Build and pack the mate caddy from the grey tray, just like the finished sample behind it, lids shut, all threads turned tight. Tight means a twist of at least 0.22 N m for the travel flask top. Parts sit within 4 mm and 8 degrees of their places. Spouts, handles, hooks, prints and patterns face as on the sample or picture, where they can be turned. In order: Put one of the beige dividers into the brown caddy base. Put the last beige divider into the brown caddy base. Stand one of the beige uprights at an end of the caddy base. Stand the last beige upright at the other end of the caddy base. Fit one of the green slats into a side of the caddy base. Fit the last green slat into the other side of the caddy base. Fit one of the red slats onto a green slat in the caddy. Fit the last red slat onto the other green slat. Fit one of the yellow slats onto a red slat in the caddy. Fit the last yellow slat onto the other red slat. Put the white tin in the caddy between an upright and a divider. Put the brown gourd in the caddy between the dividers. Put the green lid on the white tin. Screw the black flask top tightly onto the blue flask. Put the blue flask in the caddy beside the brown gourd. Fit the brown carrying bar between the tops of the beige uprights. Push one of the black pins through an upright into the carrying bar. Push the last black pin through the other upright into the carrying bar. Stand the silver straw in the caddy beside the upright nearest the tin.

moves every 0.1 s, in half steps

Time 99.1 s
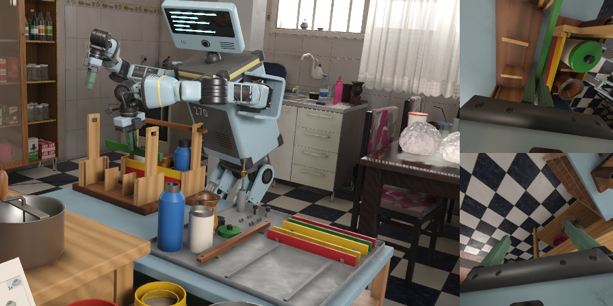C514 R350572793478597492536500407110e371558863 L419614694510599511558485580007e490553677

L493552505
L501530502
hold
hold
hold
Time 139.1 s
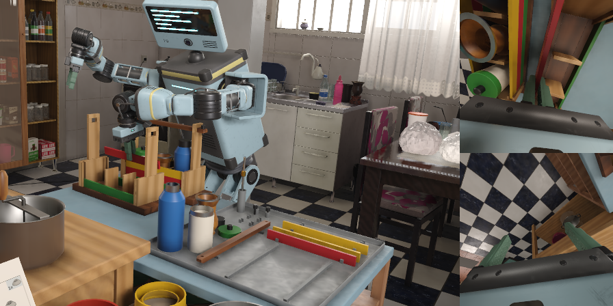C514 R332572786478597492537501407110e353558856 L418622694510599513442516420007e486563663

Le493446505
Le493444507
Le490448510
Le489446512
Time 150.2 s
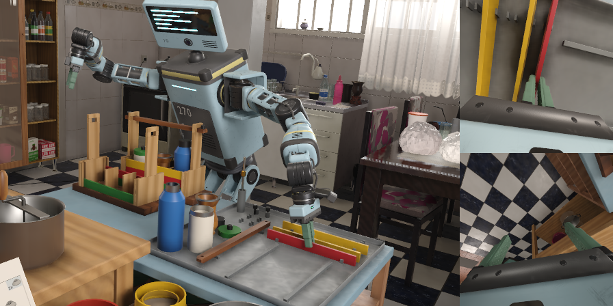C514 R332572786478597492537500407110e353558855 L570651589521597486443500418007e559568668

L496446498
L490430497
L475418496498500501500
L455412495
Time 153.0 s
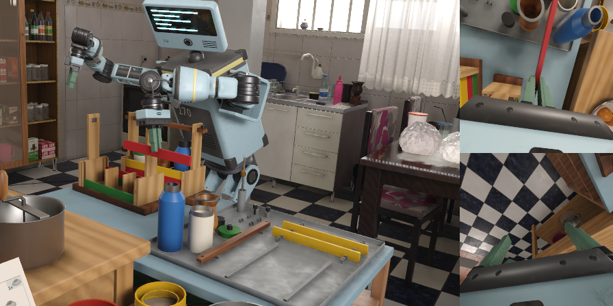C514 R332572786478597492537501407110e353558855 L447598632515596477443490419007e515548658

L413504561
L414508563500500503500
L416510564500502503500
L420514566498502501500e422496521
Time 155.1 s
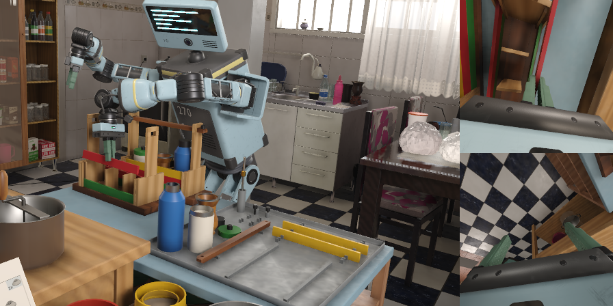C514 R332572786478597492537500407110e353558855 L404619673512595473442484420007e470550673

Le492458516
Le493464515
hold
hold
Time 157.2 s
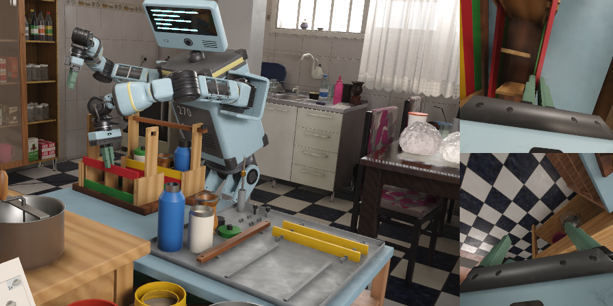C514 R332572786478597492537500407110e353558855 L404625672521597484442499419007e466551676

L500514500
L500528500
L500544500
L500550500e491524504
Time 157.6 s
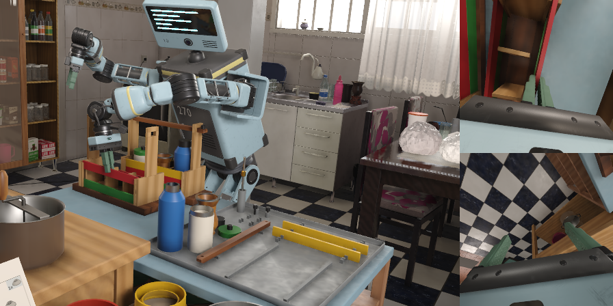C514 R332572786478597492537500407110e353558855 L404631672521597484442499419007e465554676

L500546500e489520505
L498532501
L500524500
L500518500
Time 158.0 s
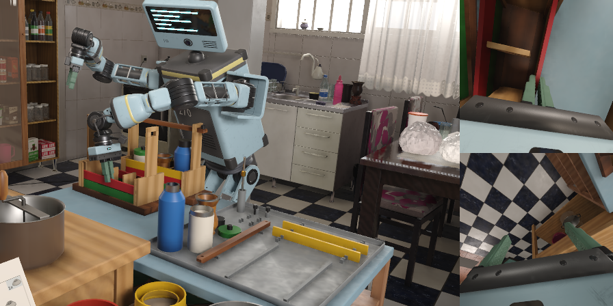C514 R332572786478597492537500407110e353558855 L404639672521596484442499419007e464558677

hold
hold
L500506500
L500504500
hold
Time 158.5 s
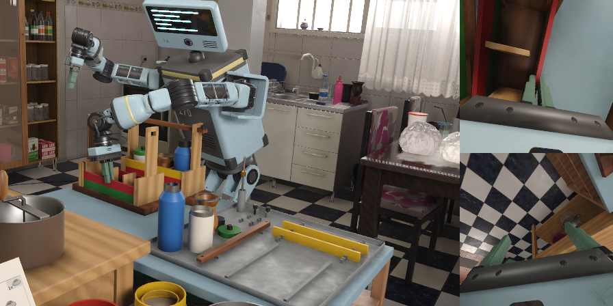C514 R332572786478597492537500407110e353558855 L404639672521596484442499419007e464558677

hold
L500504500502500499512
hold
L499502498500500500500
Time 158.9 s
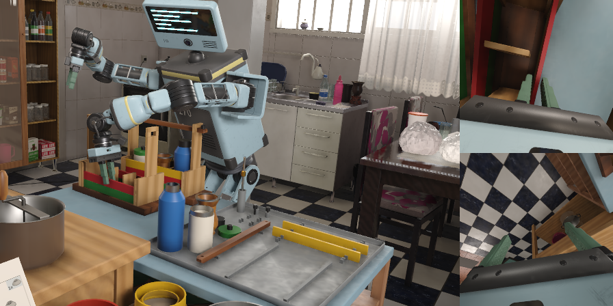C514 R332572786478597492537500407110e353558855 L403640672521596485442500419019e463559677

hold
hold
hold
L497486502500500500505
L493470505
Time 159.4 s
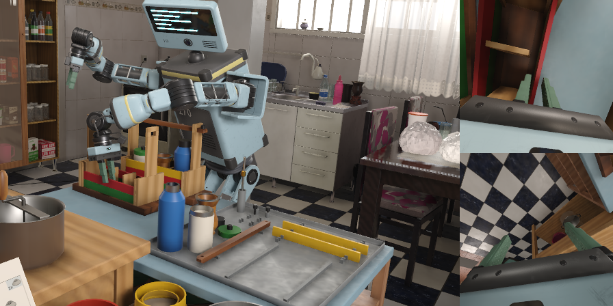C514 R332572786478597492537500407110e353558855 L403637672521597484442499419024e463558677

L490454507
L489446505
L494448487e502470503
L505456465
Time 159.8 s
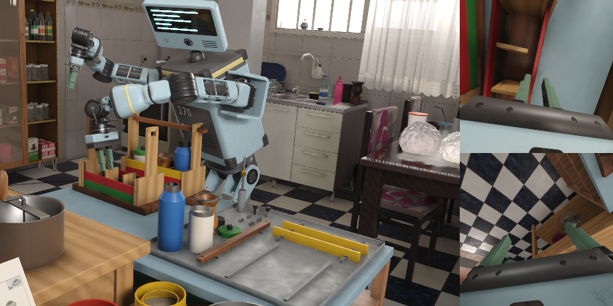C514 R332572786478597492537500407110e353558855 L401626671521597484442499419024e463553678

L523466439499500498500
L540474421
L552480414
L562484417499500498500e555484466
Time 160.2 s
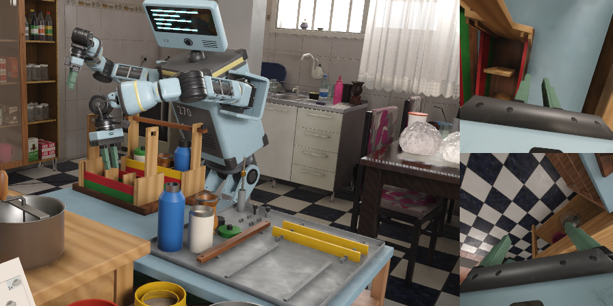C514 R332572786478597492537500407110e353558855 L411621654521596484442499419024e472550672

L568486423e557486467
L571488428499498498500e561488469
L577490429499498498500e565488471
L580494434e564492472
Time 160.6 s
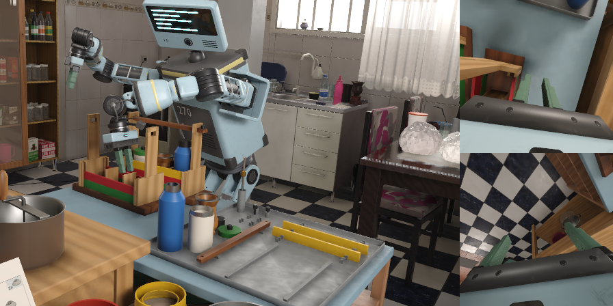C514 R332573786478597492537500407110e353558856 L427619638523596483442499418024e485547665

L584494439499500498500e568494474
L585490440499500498500
L590494444
L591498448499500498500
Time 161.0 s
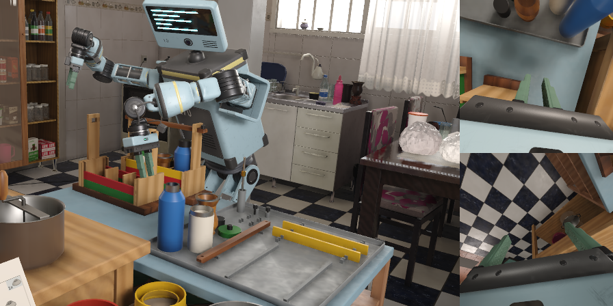C514 R332572786478597492537500407110e353558855 L446617626523596483442500418024e501546660

L593496452498500497500
L595498455
L595498458
L597498461499500498500
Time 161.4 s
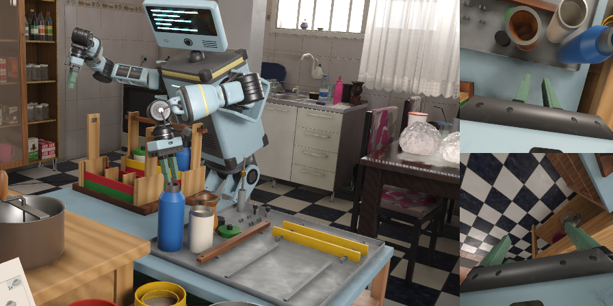C514 R332572786478597492537500407110e353558855 L467617616524595482442500418024e519547658

L600500464
L599502467e579524505
L601502470500498497500e577526509
L601502473499498496500
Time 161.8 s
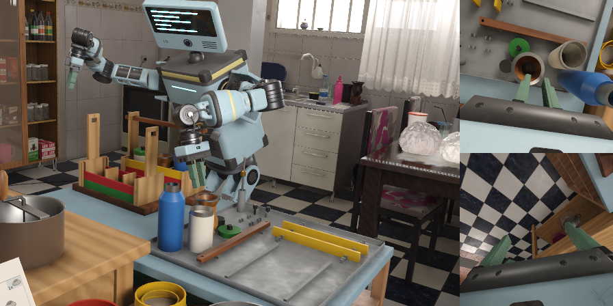C514 R332572786478597492537500407110e353559855 L489617609526595482443500418024e537552660

L600500476
L603506479499500498500
L605506482499500498500
L605508485
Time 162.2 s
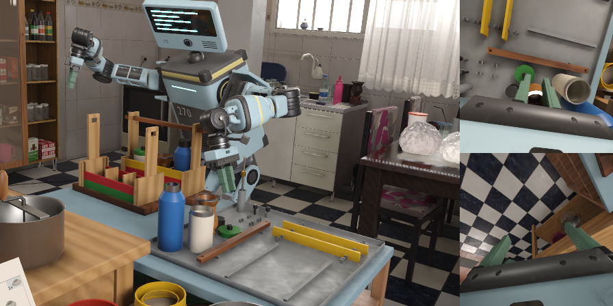C514 R332572786478597492537500407110e353559855 L512619605527595482443500418024e552557665

L604508488499500498500
L605510492
L604512498498500497500
L603514501
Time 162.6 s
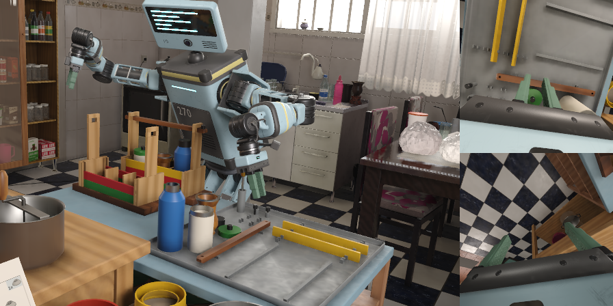C514 R332572786478597492537500407110e353559855 L534621604528594480443500418024e566563673

L604518505
L606522508499498498500
L603524511
L599528516500500497500e541530547
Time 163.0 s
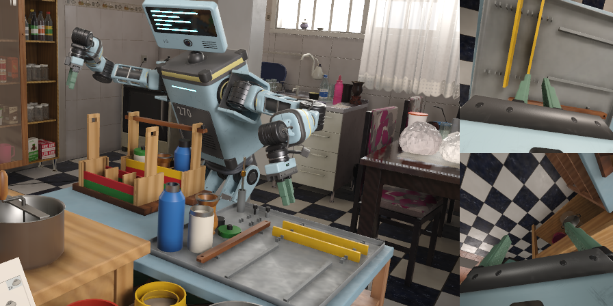C514 R332572786478597492537500407110e353559855 L557626606528594480443500418024e578569683

L597534520499500496500e538530547
L591540522e534528549
L585550523e529524545
L571556521e521516534
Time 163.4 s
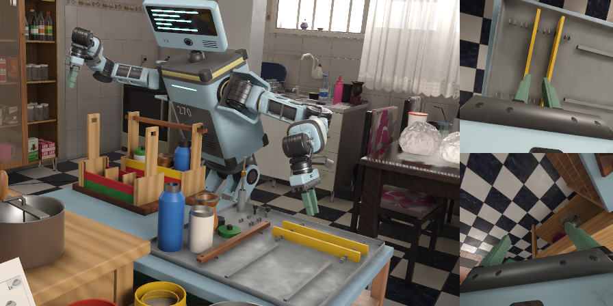C514 R332572786478597492537500407110e353558855 L576636611530593480443500418024e585575693

L550556516e512512521
L527544508499500498500e504510509
L511526502
hold
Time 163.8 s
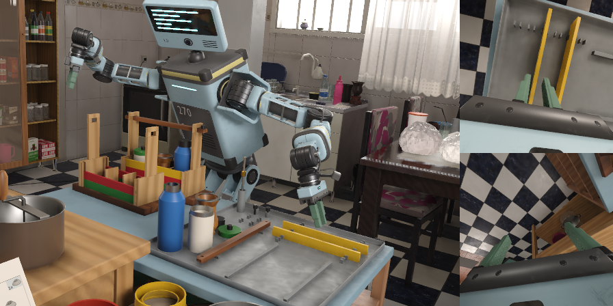C514 R332572786478597492537500407110e353558855 L582644612530593480443501418024e587577696

hold
hold
L503512498
L507526495
L511536492
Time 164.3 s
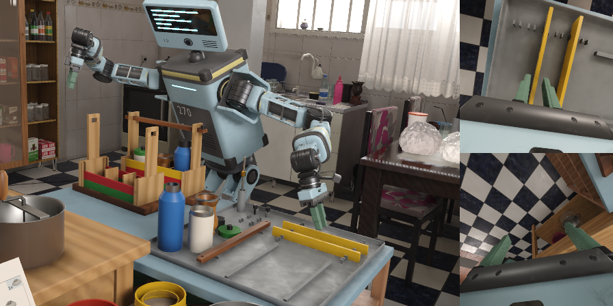C514 R332572786478597492537500407110e353558855 L583647612530593480443501418024e586577695

L513540491
L511534492
L508524494
L503512498
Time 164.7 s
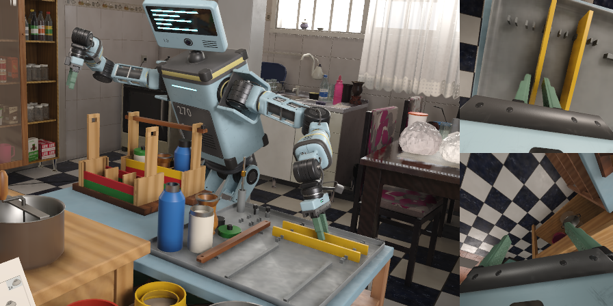C514 R332572786478597492537500407110e353558855 L585654610530593480443501418024e584577692

hold
L500500500
hold
L500500500500500500476
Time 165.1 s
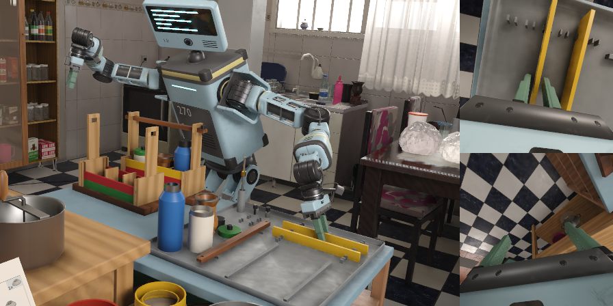C514 R332572786478597492537500407110e353558855 L585655610530593480443500418021e584577692

hold
hold
hold
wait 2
L500486500e503504505
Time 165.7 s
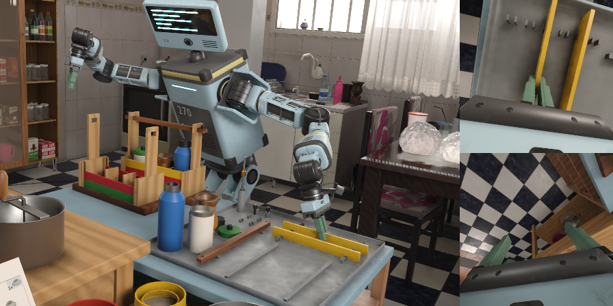C514 R332572786478597492537500407110e353558855 L585655610530593480443500418007e584577692

L500468500e507506510
L498448501e510502515
L492434503e511496516
L475428513e513494518
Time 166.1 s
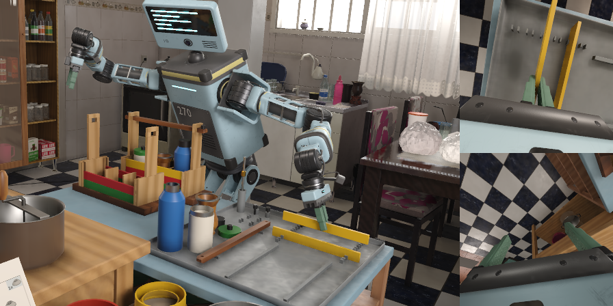C514 R332572786478597492537500407110e353558855 L584644610530593479443500418007e586577695

L453426521498500501500e513496518
L436430530e511502519
L426438537498500501500
L420448539498500501500
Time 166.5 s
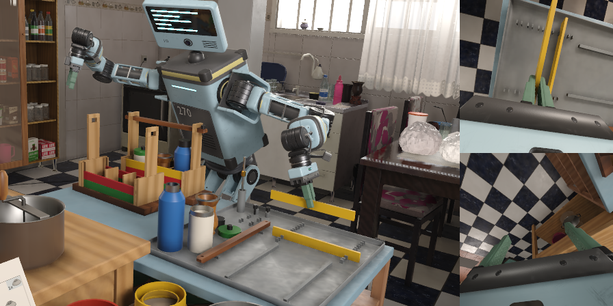C514 R332572786478597492537500407110e353558855 L574631615530593478443499418007e588577698

L416454540498498501500
L412458542e492502489
L411460543500500503500
L411462543
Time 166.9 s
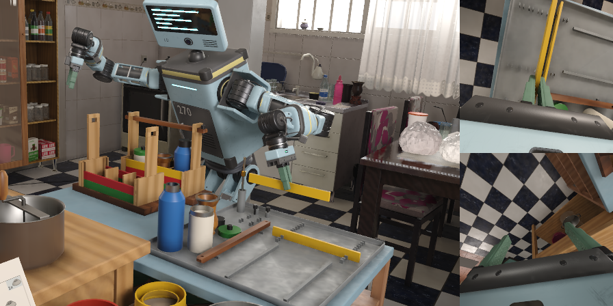C514 R332572786478597492537500407110e354558856 L553619625529593476443496418007e587576697

L410466546500500503500
L407466546
L406468544500500503500
L406470544
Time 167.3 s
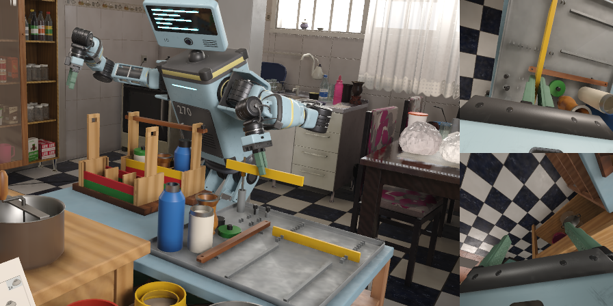C514 R332572786478597492537501407110e353558856 L534611635528593475443495418007e583572690

L407472546498502501500
L407472546
L407474546500500503500
L407476546
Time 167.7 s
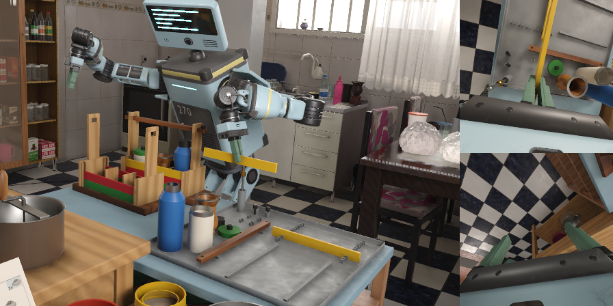C514 R332572786478597492537501407110e353558856 L514605645527592473443493418007e573564678

L406476547500500503500
L407478548
L408480547498500501500
L407480546e408454460
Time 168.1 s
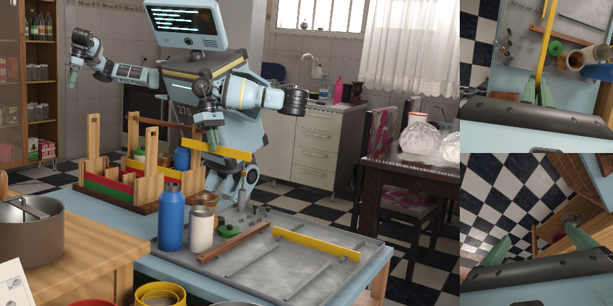C514 R332572786478597492537501407110e353558856 L494600656527592472443492418007e556555667

L406482547500500503500e403450466
L407484548e398454474
L407488548500502503500e397456482
L406490547e391456491
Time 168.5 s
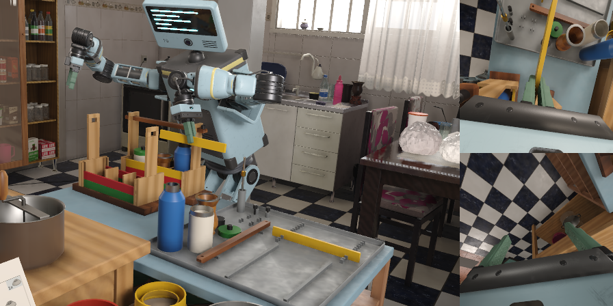C514 R332572786478597492537501407110e353558855 L473596666526592471443490419007e533545660

L406494547500500503500e389450502
L407498548497500502500e392452510
L408502547e394464516
L408506547e396480519
